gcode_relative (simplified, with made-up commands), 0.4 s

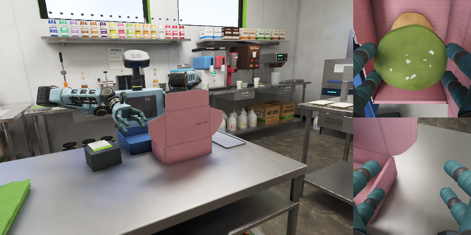R 522 -153 165, 83 29 -47, 33 -94 0, 70, tips 19 -43 131, 19 43 131, -19 43 131, -19 -43 131. L 548 45 118, 0 0 -100, 100 -1 0, 74, tips 19 43 131, 19 -47 131, -19 -45 131, -19 44 131. Base. Camera 1343 -354 390, -88 42 -24, 44 90 -5

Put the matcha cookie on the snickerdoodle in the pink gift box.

T1 G91 G1 X0.1 Y-0.4 Z-0.1 A0.0 B0.0 C0.0 S69.5
T2 G91 G1 X1.0 Y-0.9 Z-31.9 A0.0 B0.0 C0.0 S58.8
